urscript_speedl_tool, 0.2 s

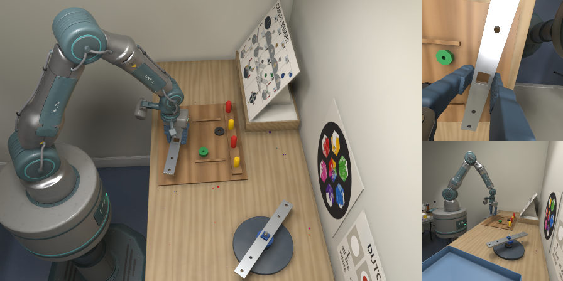R -145 1172 881, -6 100 2, -99 -6 13, 37. Base. Camera 1260, 0 80 60, 100 0 0

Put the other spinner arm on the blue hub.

speedl(in_tool([0.158, -0.197, -0.084, -0.01, -0.03, 0.98]), a=5)
rq_move(255)
set_base([0.000, 0.000, 0.00])
